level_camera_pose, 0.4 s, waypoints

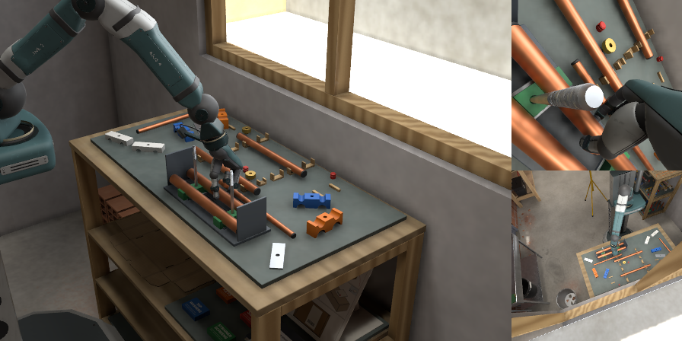R -90 808 1371, -16 89 -42, 74 39 54, 11, tips 15 28 124, 16 63 125, 6 45 63. Base. Camera 853, 0 47 88, 100 1 0
R477702593484589458574539554011t500500500i500500500m500500500 B500500500

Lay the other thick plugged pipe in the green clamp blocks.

R477702593484589458574539554023t500491500i500511500m500499505
